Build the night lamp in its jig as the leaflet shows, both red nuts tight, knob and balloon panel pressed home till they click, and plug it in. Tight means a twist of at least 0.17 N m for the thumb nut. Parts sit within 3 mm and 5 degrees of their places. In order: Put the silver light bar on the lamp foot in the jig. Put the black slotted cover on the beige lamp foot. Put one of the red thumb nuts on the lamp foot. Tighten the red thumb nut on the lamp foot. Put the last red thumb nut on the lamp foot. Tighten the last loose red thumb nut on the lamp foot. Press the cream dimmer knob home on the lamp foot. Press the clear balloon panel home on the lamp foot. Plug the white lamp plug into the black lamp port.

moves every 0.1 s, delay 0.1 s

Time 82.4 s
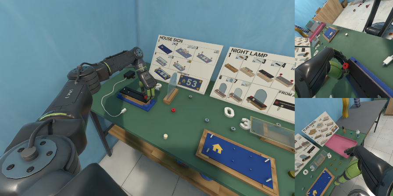C542 R624547232494565576595527484096t515488623i521606624m504606625r487607622l472604602e591542131 L501612384500600501435499576020t516471625i524436625m506436626r490457556l478458551e448561344 E539541

L500499500500500500500t499506500i500494500m500494499r500502506l500501503
Lr500500505l501502505
L500499499500496500500r500500503l500500503
L500499499500484500500r500500502l500500503
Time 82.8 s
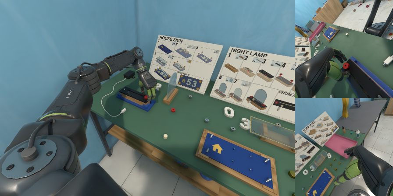C542 R624547232494565576595527484096t515488623i521606624m504606625r487607622l472604602e591542131 L501612384500600501435499576036t515479624i524428625m506427625r490459562l478460556e449561344 E539541

L499499500500471500500r500500502l500500502e467498492
L499499500500460500500r500500502
L499499499500453500500r500500502
L499498499500451499500r500500502l500500501
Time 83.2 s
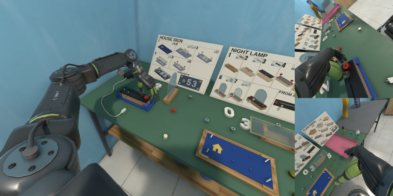C542 R624547232494565576595527484096t515488623i521606624m504606625r487607622l472604602e591542131 L501612384499600501407498536036t515479624i524428625m506427625r490459564l478460558e436560340 E539541

L500498500500453499500e464490482
L501499499500458499500r500501501
L501499499500461499500l501501501
L501499500500463499500
